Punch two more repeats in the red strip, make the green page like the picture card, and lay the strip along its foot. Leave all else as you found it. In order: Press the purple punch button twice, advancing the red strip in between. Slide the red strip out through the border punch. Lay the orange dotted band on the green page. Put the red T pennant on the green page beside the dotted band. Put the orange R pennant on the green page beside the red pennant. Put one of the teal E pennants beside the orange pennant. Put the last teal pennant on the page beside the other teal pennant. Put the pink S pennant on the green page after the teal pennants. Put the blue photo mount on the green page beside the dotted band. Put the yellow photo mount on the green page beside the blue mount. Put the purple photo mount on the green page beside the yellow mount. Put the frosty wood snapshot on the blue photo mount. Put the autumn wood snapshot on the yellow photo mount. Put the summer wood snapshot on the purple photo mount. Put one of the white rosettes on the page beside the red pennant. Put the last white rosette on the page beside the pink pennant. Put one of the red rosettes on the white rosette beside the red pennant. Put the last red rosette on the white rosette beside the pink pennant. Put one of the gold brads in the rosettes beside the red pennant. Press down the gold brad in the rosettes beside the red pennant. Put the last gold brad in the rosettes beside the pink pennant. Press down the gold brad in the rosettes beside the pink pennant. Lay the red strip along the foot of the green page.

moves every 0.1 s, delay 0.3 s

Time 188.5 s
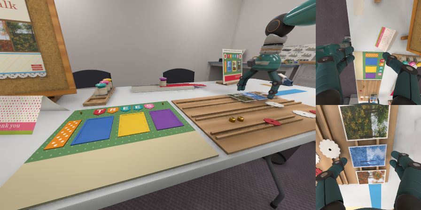C524 R607532363500600501474499597103t500440646i512560646m488560647e620455291 L409471281500600500474500597067t500543646i512459646m488459646e371429220 E486524

R500506500
R500505500500500500500
R500504500
R500500500500500500500
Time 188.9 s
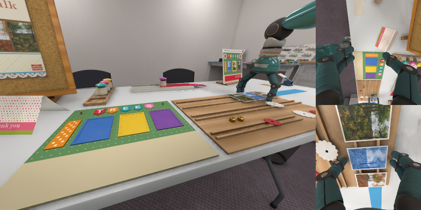C524 R607535363499600502474498597103t500440646i512560646m488560647e620456292 L409471281500600500474500597067t500543646i512459646m488459646e371429220 E486524

hold
hold
hold
hold
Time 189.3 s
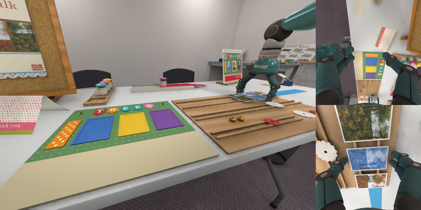C524 R607536363499600501474499597103t500439646i512560646m488560647e620457292 L409471281500600500474500597067t500543646i512459646m488459646e371429220 E486524

hold
Rt500506500i500494501m500495500
Rt500512500i500487501m500488500
R500499500t500509500i500494501m500494500
Rt500501500i500499500m500500501
Rt500499500i500501500m500501500
Ri500499500
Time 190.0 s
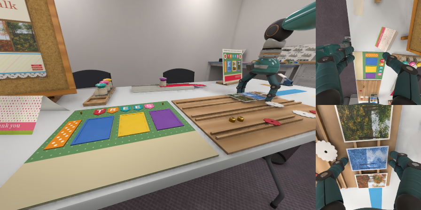C524 R607536363499600501474499597094t500444646i512555647m488555647e620457292 L409471281500600500474500597067t500543646i512459646m488459646e371429220 E486524

Rt500502500m500499500
Rt500503500i500498500m500498500
Ri500498500
hold
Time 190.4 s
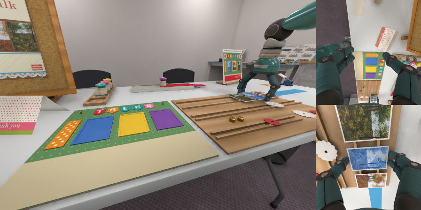C524 R607535363499600501474499597091t500445646i512554647m488554647e620457292 L409471281500600500474500597067t500543646i512459646m488459646e371429220 E486524

Ri500497500
R500499500
R500494500m500498500
R498487499t500503500
R492476497
R482470494
R466472487
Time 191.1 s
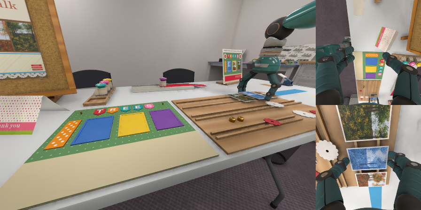C524 R607534363499600501474499597089t500446646i512552647m488553647e620456291 L409471281500600500474500597067t500543646i512459646m488459646e371429220 E486524

R451479481
R443487478
R440494477499500500500
R439498477e490499512
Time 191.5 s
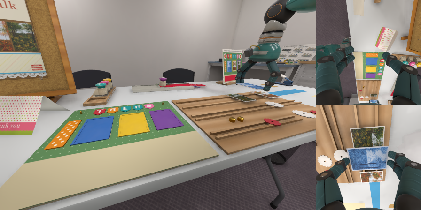C524 R596522359499600502474498597089t500446646i512552647m488553647e621452289 L409471281500600500474500597067t500543646i512459646m488459646e371429220 E486524

R438499476
R438500476
R440500477
R439500476
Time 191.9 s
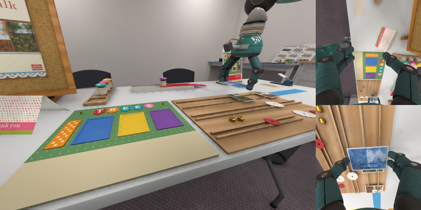C524 R570520349500600502474498597089t500446646i512552647m488553647e619451291 L409471281500600500474500597067t500543646i512459646m488459646e371429220 E486524

R440500476499500500500e471505527
R440500477e465505528
R439500477e460506528
R439501476e454506527
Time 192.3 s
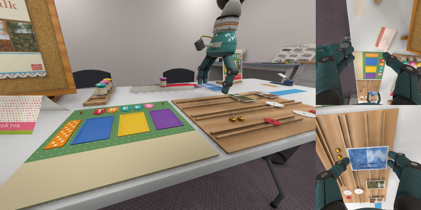C524 R544520338500600501474498597089t500446646i512552647m488553647e611453300 L409470281500600500474500597067t500543646i512459646m488459646e371429220 E486524

R439500477e452504524
R440500477e448505521
R439500477e444505518
R440500477e442504513
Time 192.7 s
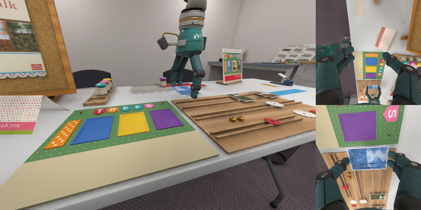C524 R517520328500600501474499597089t500446646i512552647m488553647e593455312 L409470281500600500474500597067t500543646i512459646m488459646e371429220 E486524

R440500477e440503508
R440501477e439503503
R442507477e441507499
R448513480e447510495
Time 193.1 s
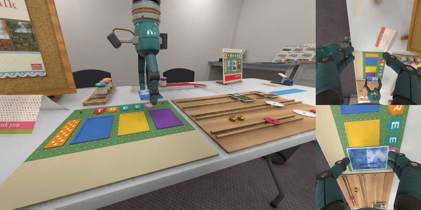C524 R491519318500600501474499597089t500446646i512552647m488553647e569457320 L409470281500600500474500597067t500543646i512459646m488459646e371429220 E486524

R456519483e454511492
R471522488
R485521494
R494517498
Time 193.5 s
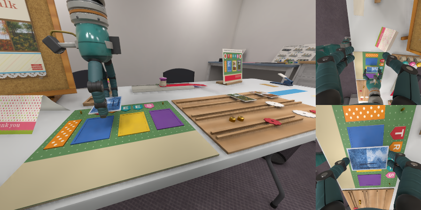C524 R467524308500600501474500597089t500446646i512552647m488553647e543460320 L409470281500600500474500597067t500543646i512459646m488459646e371429220 E486524

R498511499
R500508500
R500506500
hold
